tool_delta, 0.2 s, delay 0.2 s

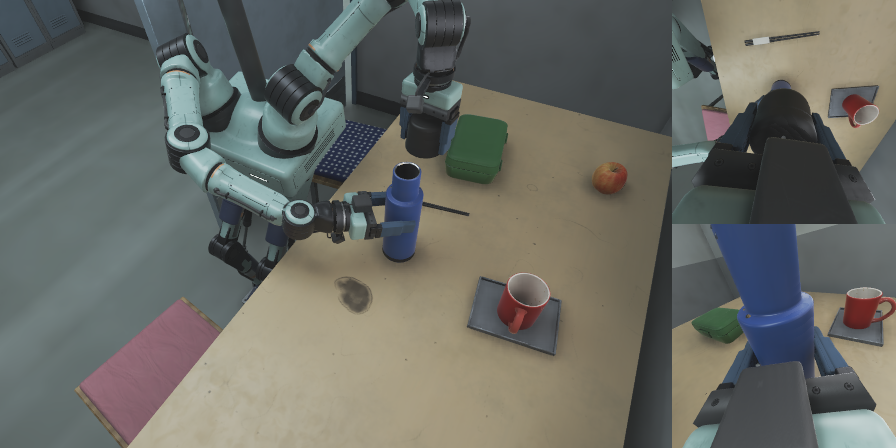R 112 710 639, 97 14 18, 18 0 -98, 73. L 148 552 688, 0 100 0, 79 0 -62, 74. Camera 845, -3 76 65, 100 4 0

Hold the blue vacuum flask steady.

R500500501500500500490 L489501500500500500490
